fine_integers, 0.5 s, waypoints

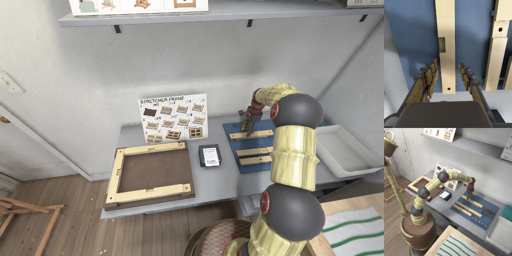R 686 -176 874, -1 0 -100, -99 -12 1, 50. Base. Camera 59 187 1615, 66 0 -75, -1 -100 0
68621,-17605,87375,23470,-20820,-122,4963,0,0,0

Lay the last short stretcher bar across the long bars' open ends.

68630,-17442,83296,23413,-20955,-5,4963,20,3,-1
